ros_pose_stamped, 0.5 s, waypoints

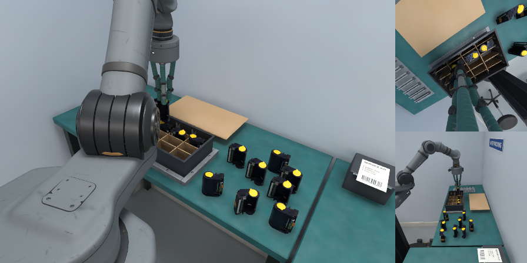R 577 286 188, 0 0 -100, 17 -99 0, 21. Base. Camera -7 -240 613, 68 45 -58, 57 -82 4
pose: {position: {x: 0.5767, y: 0.2860, z: 0.1879}, orientation: {x: -0.996, y: -0.085, z: 0.000, w: 0.001}}
gripper: {position: 0.0205}
base: {forward: 0.0000, left: 0.0000, turn_left: 0.000}

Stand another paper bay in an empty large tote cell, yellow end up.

pose: {position: {x: 0.5781, y: 0.3542, z: 0.1847}, orientation: {x: -1.000, y: 0.002, z: -0.002, w: 0.005}}
gripper: {position: 0.0168}
